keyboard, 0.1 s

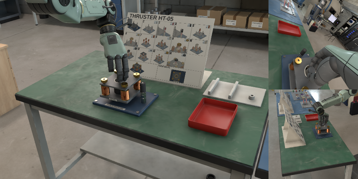R -77 454 970, 0 100 0, 26 0 -97, 22, tips 21 35 149, 31 76 150, 8 77 150, -14 52 67. Base. Camera 565, -2 47 88, 100 5 0

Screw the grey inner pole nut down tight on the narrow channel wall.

> q5 thumb -1 -1 0 middle 0 1 0
